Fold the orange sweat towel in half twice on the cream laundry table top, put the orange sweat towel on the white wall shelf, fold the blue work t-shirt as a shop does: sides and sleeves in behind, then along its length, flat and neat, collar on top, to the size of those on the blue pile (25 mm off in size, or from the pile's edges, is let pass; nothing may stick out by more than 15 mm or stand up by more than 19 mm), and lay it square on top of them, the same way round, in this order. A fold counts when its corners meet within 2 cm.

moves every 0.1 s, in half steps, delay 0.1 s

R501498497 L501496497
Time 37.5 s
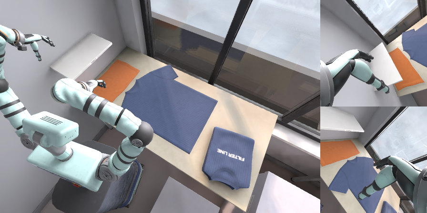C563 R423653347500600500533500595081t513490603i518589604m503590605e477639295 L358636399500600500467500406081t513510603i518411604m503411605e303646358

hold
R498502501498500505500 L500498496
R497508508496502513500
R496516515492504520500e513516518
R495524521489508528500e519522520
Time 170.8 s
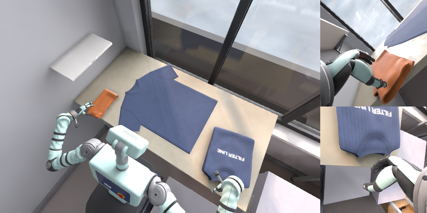C563 R569755249446580474579559518043t513512604i518567605m503567605e542725192 L357770386531586541448551431064t512499605i517423605m503422605e319767287

L482516473516502488500
L484520477516502488500
L486522480514502488500
L489524487514502488500
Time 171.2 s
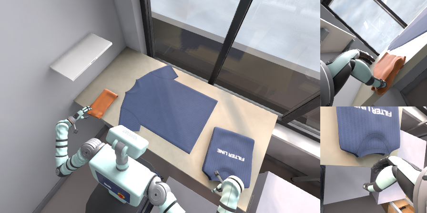C563 R569755249446580474579559518043t513512604i518567605m503567605e542725192 L354774380539577551453564440064t512499605i517423605m503422605e329781279

L494526492514502488500
L496530497513500489500
L498532501513500489500
L499534503511500490500
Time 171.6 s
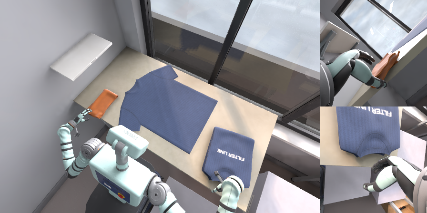C563 R569755249446580474579559518043t513512604i518567605m503567605e542725192 L353780380546567559458574447064t512499605i517423605m503422605e338792278

L501528502508500494500
L500512500
hold
hold
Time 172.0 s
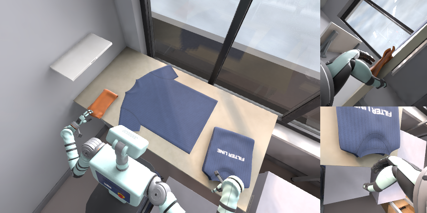C563 R569755249446580474579559518043t513512604i518567605m503567605e542725192 L353785380548562562461578452064t512499605i517423605m503422605e345798279

L503496505
L506496513499500498500
L509498513
L509498513
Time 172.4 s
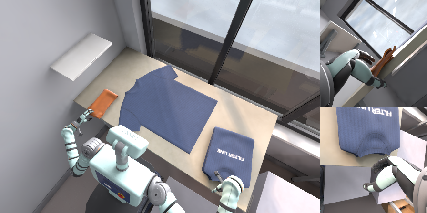C563 R569755249446580474579559518043t513512604i518567605m503567605e542725192 L355785382549562561462578451064t512499605i517423605m503422605e344798280

L509496513
L508494516502500499500
L508490516
L510488515
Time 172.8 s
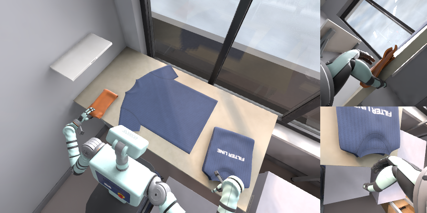C563 R569755249446580474579559518043t513512604i518567605m503567605e542725192 L357784386549562562462579452064t512499605i517423605m503422605e344799283

L507486510
L503482505
L501480502
L500480500
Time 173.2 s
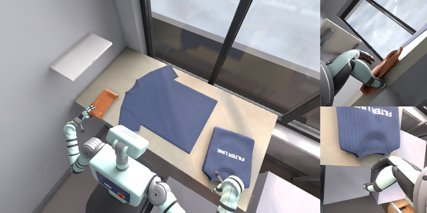C563 R569755249446580474579559518043t513512604i518567605m503567605e542725192 L358781388549562562462579452064t512499605i517423605m503422605e341798286

L498480501
L498478501
L499478498
L499480498t500499500i500502500m500502500
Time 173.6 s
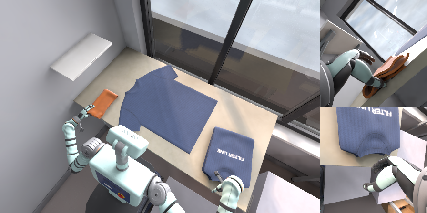C563 R569755249446580474579559518043t513512604i518567605m503567605e542725192 L358777388549562562462579451064t512499605i517423605m503422605e339797286

L498490496t500497500m500501500
L496500497t501487500i500509500m500505499
L496502497t500497500i500503500m500504500
L496502496t500496500i500503500
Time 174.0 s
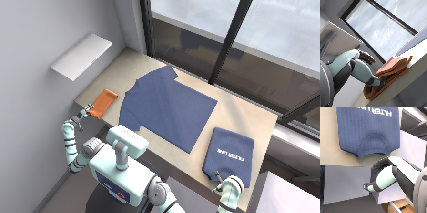C563 R569755249446580474579559518043t513512604i518567605m503567605e542725192 L358776388549562562462579452053t513492605i517428605m503426605e338796286

L496502496t501484498i500511499m500507500
L496502496t500497500i500504500m500505500
L497502495t500499500i500501500m500501500
L498504496t499502500i501500500m500502500
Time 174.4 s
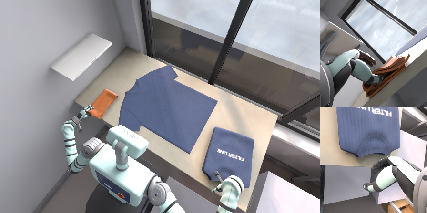C563 R569755249446580474579559518043t513512604i518567605m503567605e542725192 L358777387549562562462579452040t513485605i517434605m503431605e339796285

L496504497t500498500i500502500m500501500
L496502496t500490498i500507499m500504499
L496502496t500497500i500504500m500504500
L496502496t500497500i500504500m500504500
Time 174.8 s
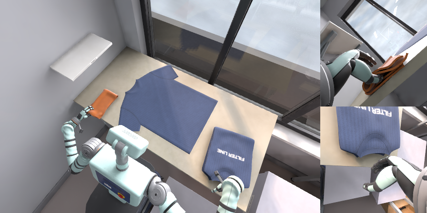C563 R569755249446580474579559518043t513512604i518567605m503567605e542725192 L357778386549561562462579452032t513481604i518439605m503434605e340797285

L496502496m500504501
L496504496t500497500i500504500m500504500
Lt500497500i500504500m500505500
L496502497t500496500i500504500m500505500
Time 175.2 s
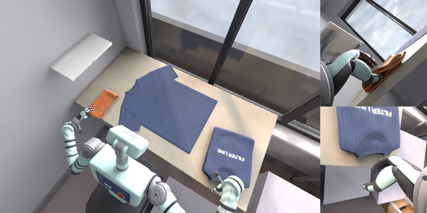C563 R569755249446580474579559518043t513512604i518567605m503567605e542725192 L357779386549562562462579452027t513480604i518442605m503439605e341797284

L496504496i500504500m500505500
Lt500496500i500504500m500505500
L497502495i500504500m500505500
L496504496t500496500i500504500m500505500
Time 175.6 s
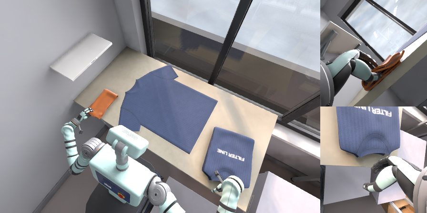C563 R569755249446580474579559518043t513512604i518567605m503567605e542725192 L356780385549561562462579452017t513476604i518447605m503445605e341797284

L496502496t500496500i500504500m500505500
L496502497t500496500i500503500m500504500
Lt500493498i500504499m500503499
L499498498t502479492i499514495m500507497
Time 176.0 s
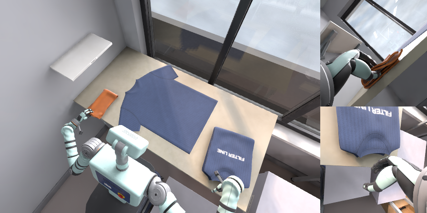C563 R569755249446580474579559518043t513512604i518567605m503567605e542725192 L356781385549562562462579452008t513471604i518451605m503451605e342798283

Lt504469483i499521489m501511494
Lt505468480i499523487m501512494
Lt505468480i499524487
hold
Lt505468480m500512494
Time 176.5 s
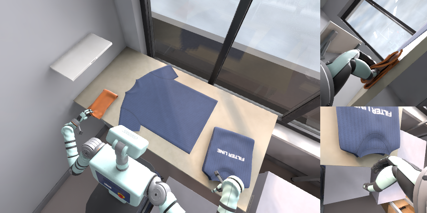C563 R569755249446580474579559518043t513512604i518567605m503567605e542725192 L356781384549562562462579452000t513466603i517453605m504454604e342798283

Lt505467479i498525486
hold
hold
L502476504498498501500
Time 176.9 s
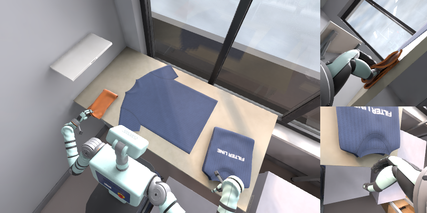C563 R569755249446580474579559518043t513512604i518567605m503567605e542725192 L356781384549562562462579452000t514466603i519453605m507454604e342798283

L505454511496498502500
L509444513496496502500
L511442517497496504500
L512440521496496504500e458464528
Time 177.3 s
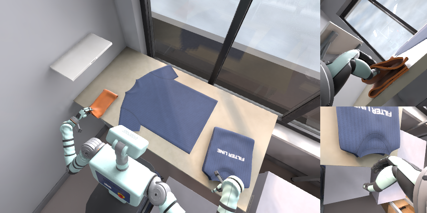C563 R569755249446580474579559518043t513512604i518567605m503567605e542725192 L357773387547564561462577449000t514466603i519454605m507454604e336793285

L516440523495496503500e455458531
L518440527496496502500
L520440530497496504500
L522440536496494504500
